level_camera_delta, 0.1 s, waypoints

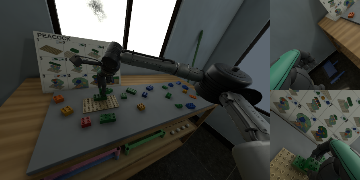R -115 264 383, 2 100 1, -45 0 89, 26, tips 15 25 124, 24 65 125, 6 66 125, -10 43 56, -22 42 51. L -478 126 -80, 0 100 -1, 37 -1 -93, 53, tips 15 -13 125, 21 -81 125, 4 -81 126, -12 -82 122, -27 -84 109. Base. Head -28 12. Camera 343, 10 52 85, 98 -18 0

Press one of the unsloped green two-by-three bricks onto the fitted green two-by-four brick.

R503503502501506501486t503524492i497487496m499488496r500500500l501499500 L500499500500500499501t500500500i500500501m500500500r500500500l500500500 B500500500 E503499
